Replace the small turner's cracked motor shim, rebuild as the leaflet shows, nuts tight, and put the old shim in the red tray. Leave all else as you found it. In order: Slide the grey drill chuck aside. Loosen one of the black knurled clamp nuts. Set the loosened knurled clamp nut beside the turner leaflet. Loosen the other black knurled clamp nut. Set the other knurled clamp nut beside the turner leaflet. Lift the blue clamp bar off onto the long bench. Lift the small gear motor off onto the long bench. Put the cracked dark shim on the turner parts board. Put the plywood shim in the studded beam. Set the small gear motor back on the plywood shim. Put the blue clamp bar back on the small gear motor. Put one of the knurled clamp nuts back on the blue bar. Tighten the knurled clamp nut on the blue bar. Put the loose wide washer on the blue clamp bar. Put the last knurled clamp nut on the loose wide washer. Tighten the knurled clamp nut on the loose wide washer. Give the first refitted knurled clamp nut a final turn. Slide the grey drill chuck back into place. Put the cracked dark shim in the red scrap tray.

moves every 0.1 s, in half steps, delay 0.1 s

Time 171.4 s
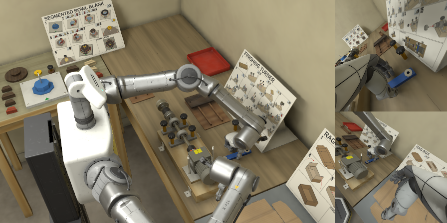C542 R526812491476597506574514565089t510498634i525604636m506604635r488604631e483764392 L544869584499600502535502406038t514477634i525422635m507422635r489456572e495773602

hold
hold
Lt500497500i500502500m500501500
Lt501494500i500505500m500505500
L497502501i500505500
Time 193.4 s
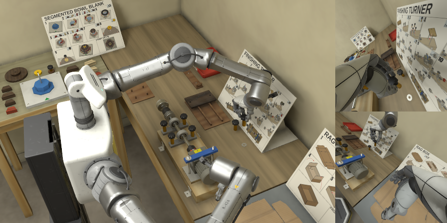C542 R526812491476597506574514565089t510498634i525604636m506604635r488604631e483763392 L554828605501600500558499418023t515469634i526430635m506430635r489454560e491752611

L463400468499410502500t501481494e505494477
L455408463499406502500t501481494e499472478
L442430453499406502500t501481494e490464501
L431454444499406502500t501481494e480468532
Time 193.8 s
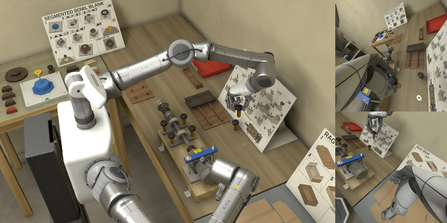C542 R526812491476597506574514565089t510498634i525604636m506604635r488604631e483763393 L545809596501600501596499471023t515469634i526430635m506430635r489454560e489744610

L421480438496408502500t501481494e471476562
L415496432496408502500t501481494e461476575
L411500427496408502500t501481494e454474579
L410500424496406502500t501481494e445470579
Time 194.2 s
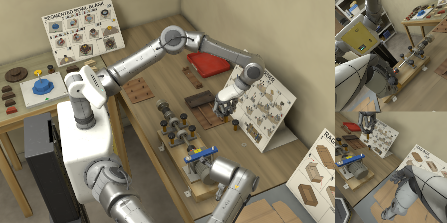C542 R526812491476597506574514565089t510498634i525604636m506604635r488604631e483763392 L529808582501600502594498535023t515469634i526430635m506430635r489454560e481737624

L410500421494406501500t501481494e440466576
L410502424494408501500t501481494e437468569
L412500425494408501500t501481494e433464560
L412502425494408501500t500481494
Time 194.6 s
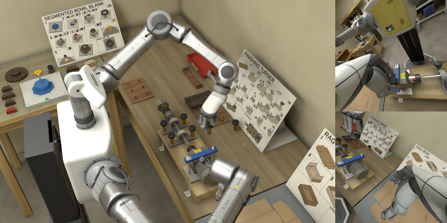C542 R526812491476597506574514565089t510498634i525604636m506604635r488604631e483763392 L511808566501600502552498585023t515469634i526430635m506430635r489454560e467727638

L412502425496410500500t500481494
L416502430496414500500t500481494
L435508446496432500500t500481494
L455518463496454500500t500481494
